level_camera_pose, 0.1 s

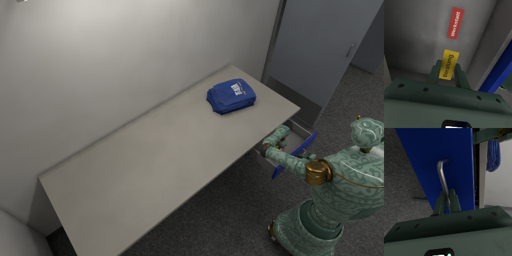R 768 1627 1036, -58 41 70, -27 -91 32, 10. L 594 1593 1087, 0 100 -1, 63 -1 -77, 31. Base. Camera 2342, -2 77 63, 100 3 0
R692907509442541570473409532010 L648898522500600499563499423031 B500500500

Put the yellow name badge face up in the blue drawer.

R692907509442542570473409532000 L649906522500600499563499423027
